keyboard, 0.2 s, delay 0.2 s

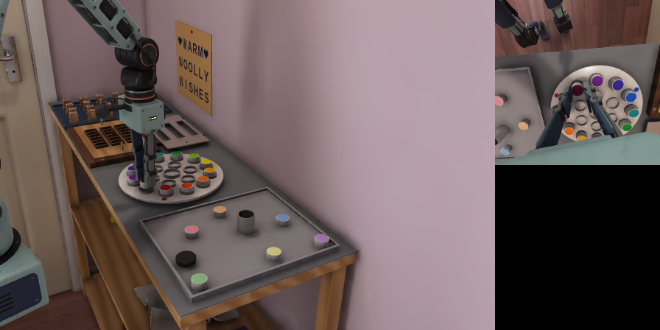R -219 513 984, 0 100 0, -65 0 76, 26. Camera 568, 1 44 90, 100 -3 0

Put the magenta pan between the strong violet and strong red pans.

> f5 s1 x10
